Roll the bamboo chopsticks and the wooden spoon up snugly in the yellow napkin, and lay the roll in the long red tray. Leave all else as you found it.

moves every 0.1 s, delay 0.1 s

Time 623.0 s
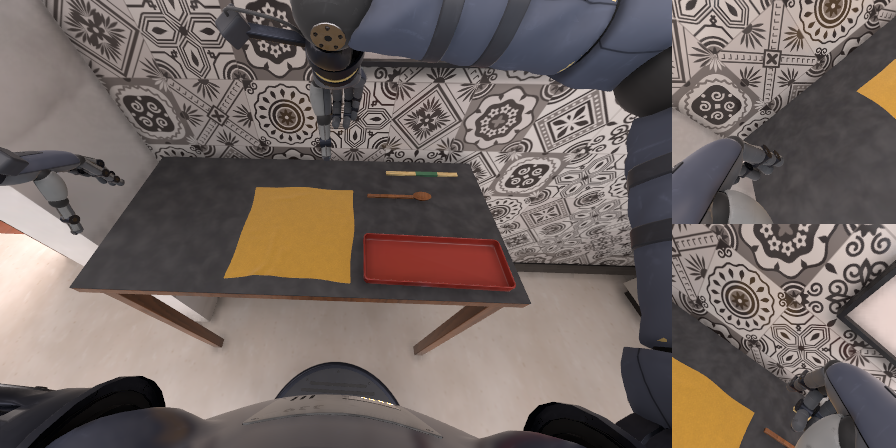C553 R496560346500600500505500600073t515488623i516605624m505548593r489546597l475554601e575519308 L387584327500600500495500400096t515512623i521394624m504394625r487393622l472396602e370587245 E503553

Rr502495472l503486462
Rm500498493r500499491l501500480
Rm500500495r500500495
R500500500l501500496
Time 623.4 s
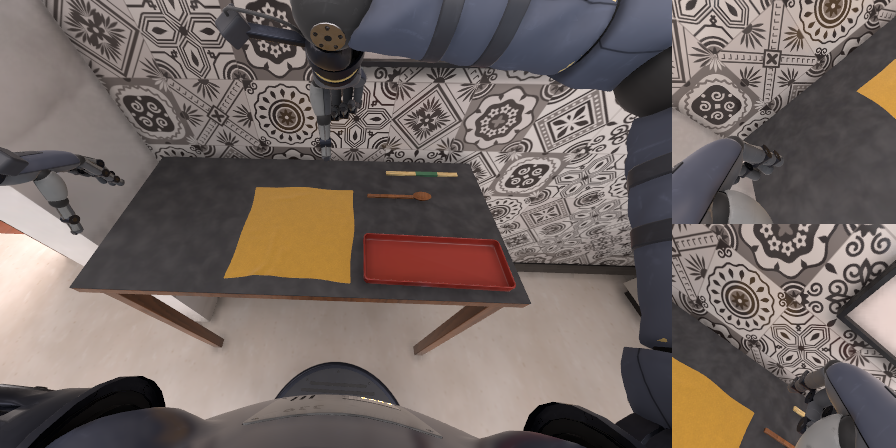C553 R496560346500600500505500600072t515488623i515605624m506544575r490540569l479539561e575519308 L387584327500600500495500400096t515512623i521394624m504394625r487393622l472396602e370587245 E503553

R498501499499500502500r500500498
R495503497497501505500r500500499
R492505494494502508500e503502500
R488506492492502512500e505502499
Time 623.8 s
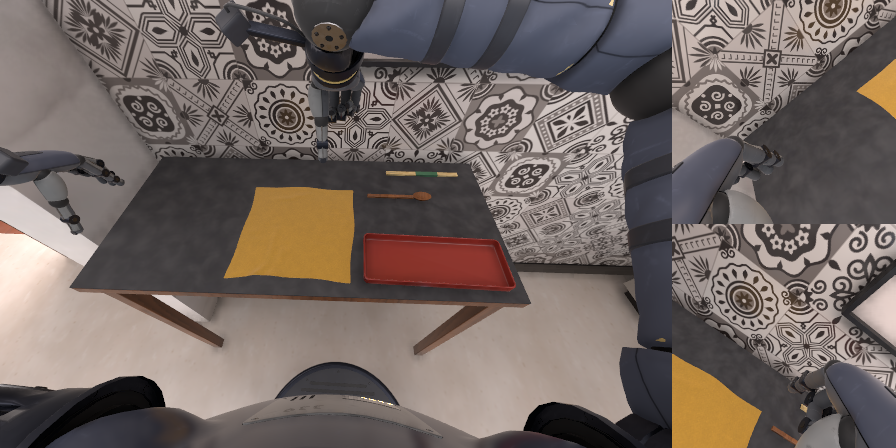C553 R493562345493600495506505600072t515488623i515606624m506544574r490540566l479539559e575520309 L387584327500600500495500400096t515512623i521394624m504394625r487393622l472396602e370587245 E503553

R484506489490503516500e506504500
R480506486487505520500e506507501
R477504483483507523500e508507500
R475501481480509526500e510509500
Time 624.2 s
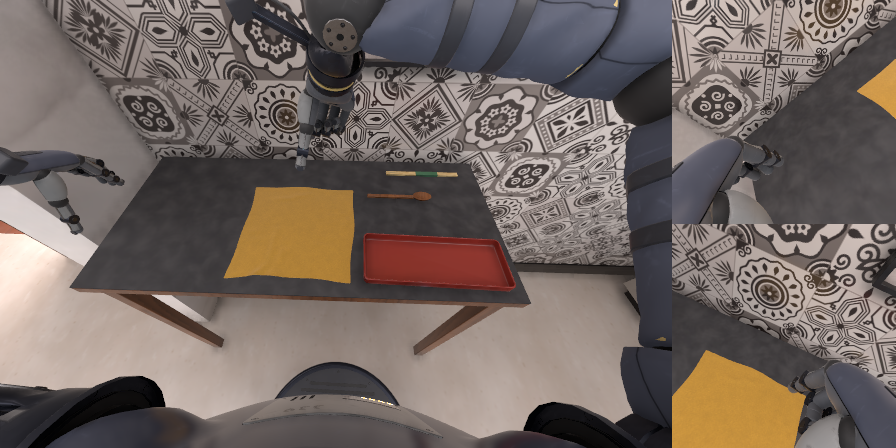C553 R485564339469593481509523597072t515488623i515606624m506544574r490540566l479539559e577521309 L387584327500600500495500400096t515512623i521394624m504394625r487393622l472396602e370587245 E503553

R473495481476511528500e511510500
R472488481472514531500e511511500
R473481483469517532500e512513500
R476473488465519533500e514513499
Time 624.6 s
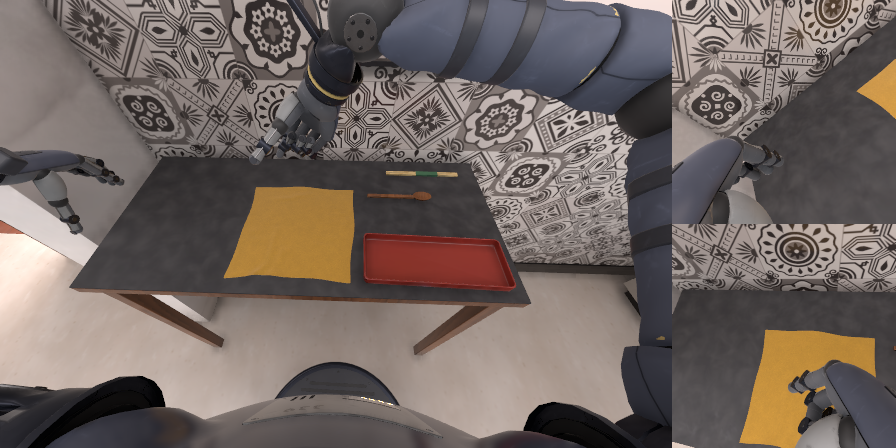C553 R470557329424552461506566575072t515488623i515606624m506544574r490540566l479539559e582527309 L387584327500600500495500400096t515512623i521394624m504394625r487393622l472396602e370587245 E503553

R480465495460521535500e515514498
R485459504456523535500e515516498
R493457514452525535500e516516497
R502457526449526535500e516514496
